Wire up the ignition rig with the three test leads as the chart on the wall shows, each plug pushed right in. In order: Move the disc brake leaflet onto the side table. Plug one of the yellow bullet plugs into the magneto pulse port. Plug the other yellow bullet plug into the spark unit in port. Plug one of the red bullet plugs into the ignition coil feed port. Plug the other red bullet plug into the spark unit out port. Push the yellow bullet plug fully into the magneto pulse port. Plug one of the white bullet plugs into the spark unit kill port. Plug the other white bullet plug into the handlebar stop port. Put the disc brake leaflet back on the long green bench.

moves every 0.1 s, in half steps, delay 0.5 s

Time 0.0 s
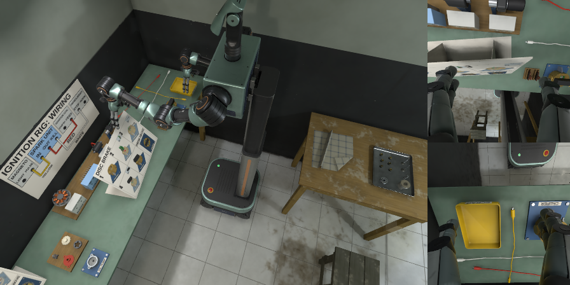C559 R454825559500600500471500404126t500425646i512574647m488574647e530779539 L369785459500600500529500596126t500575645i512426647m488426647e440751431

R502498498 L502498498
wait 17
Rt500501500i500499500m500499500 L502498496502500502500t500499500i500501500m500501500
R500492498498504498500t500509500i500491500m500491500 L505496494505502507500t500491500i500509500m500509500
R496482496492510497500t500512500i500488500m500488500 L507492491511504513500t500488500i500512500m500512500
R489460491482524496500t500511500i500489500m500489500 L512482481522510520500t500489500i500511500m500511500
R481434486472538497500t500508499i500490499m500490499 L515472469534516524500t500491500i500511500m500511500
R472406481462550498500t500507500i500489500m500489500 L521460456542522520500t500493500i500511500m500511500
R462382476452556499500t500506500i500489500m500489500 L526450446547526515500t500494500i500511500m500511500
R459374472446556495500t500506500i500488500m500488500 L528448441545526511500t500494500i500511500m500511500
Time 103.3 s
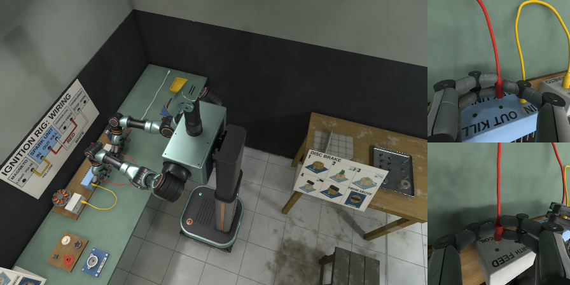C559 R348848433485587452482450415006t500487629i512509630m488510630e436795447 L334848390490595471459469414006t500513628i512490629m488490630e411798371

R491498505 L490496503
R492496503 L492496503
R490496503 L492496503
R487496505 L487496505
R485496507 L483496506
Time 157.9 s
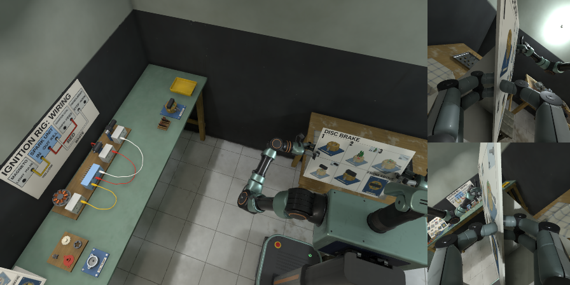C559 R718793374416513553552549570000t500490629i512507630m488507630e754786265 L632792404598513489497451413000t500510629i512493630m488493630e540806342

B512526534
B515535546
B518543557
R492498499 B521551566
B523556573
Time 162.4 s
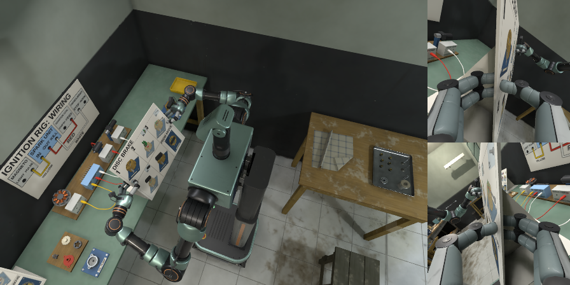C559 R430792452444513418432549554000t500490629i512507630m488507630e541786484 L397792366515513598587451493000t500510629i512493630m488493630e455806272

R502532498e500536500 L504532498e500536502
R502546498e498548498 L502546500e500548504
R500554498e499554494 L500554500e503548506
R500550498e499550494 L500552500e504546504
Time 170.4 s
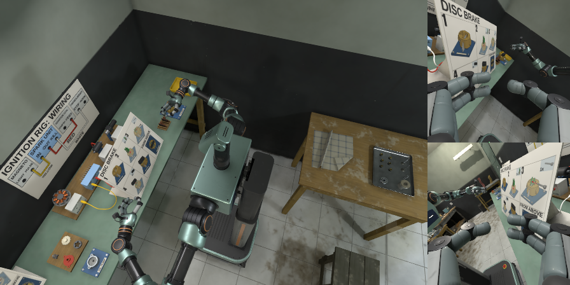C559 R426805473456513411425548544023t500480630i512520631m488519631e520809486 L397805348501513599587452505024t500521629i512481631m488481631e452779236

hold
hold
hold
hold
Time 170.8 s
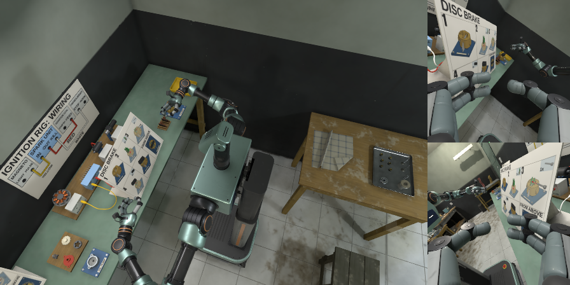C559 R426805473456513411425548544023t500480630i512520631m488519631e520809486 L397805348501513599587452506024t500521629i512481631m488481631e452779236

hold
hold
hold
hold
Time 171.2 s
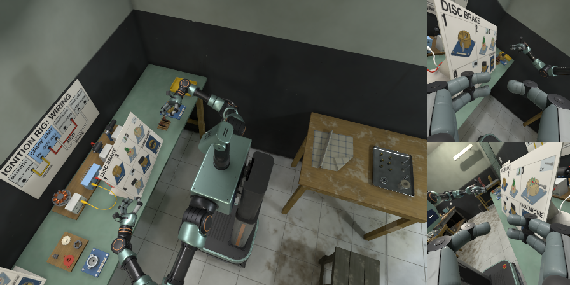C559 R426805473456513411425548544023t500480630i512520631m488519631e520809486 L397805348501513599587452506024t500521629i512481631m488481631e452779236

done
